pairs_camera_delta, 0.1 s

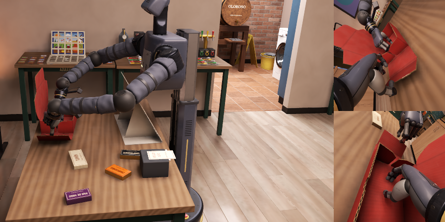R -576 71 1950, -5 94 35, -13 34 -93, 32, tips 14 24 124, 24 70 125, 7 71 125, -10 40 64, -21 39 58. L -551 98 1744, -35 84 42, 18 50 -85, 30, tips 16 -16 107, 16 -78 108, 6 -44 75, -10 -40 66, -21 -39 60. Base. Camera 790, 5 -94 -35

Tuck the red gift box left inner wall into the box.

R: position x=+0 y=-11 z=+7 rotation rx=-0.3 ry=+0.1 rz=-0.2 grip=+2 thumb thumb_x=+1 thumb_y=+0 thumb_z=+0 index index_x=+0 index_y=+1 index_z=+0 middle middle_x=+0 middle_y=+1 middle_z=+1 ring ring_x=+0 ring_y=+0 ring_z=+0 little little_x=+0 little_y=+0 little_z=+1 | L: position x=+1 y=+15 z=-6 rotation rx=+1.0 ry=+0.4 rz=+0.9 grip=-1 thumb thumb_x=+0 thumb_y=+0 thumb_z=+0 index index_x=+0 index_y=+0 index_z=+0 middle middle_x=+0 middle_y=+1 middle_z=+0 ring ring_x=+0 ring_y=+0 ring_z=+1 little little_x=+0 little_y=+0 little_z=+1 | base forward=+0 left=+0 turn_left=+0.0
